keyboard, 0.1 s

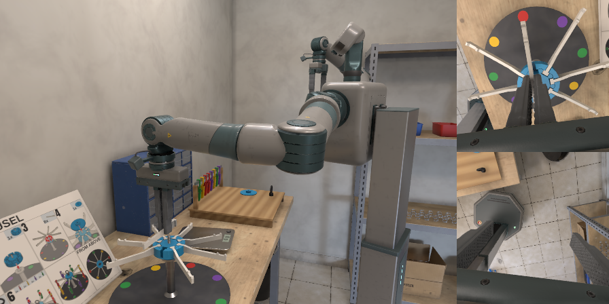R 467 23 1646, 0 100 0, 63 0 78, 128. L -166 351 751, 1 100 1, -93 0 38, 5. Base. Camera 571, 0 19 98, 100 0 0

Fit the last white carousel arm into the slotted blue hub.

L> a3 f8 s7 q1 x5
